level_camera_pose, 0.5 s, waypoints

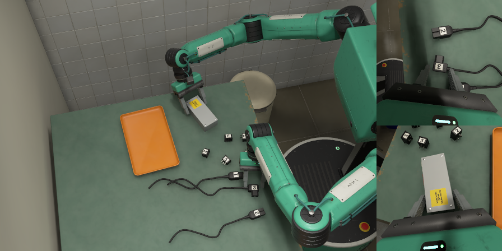R 11 1558 1041, 32 82 -47, -84 1 -55, 72. L 213 1553 711, -2 90 -43, -100 0 4, 48. Camera 1577, -1 85 52, 100 1 0
R503889510532582453416501445072 L553888428498590457400500504048

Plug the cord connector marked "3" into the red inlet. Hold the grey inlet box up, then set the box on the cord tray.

R503889510532582453417501445049 L553888428499590457400500504026
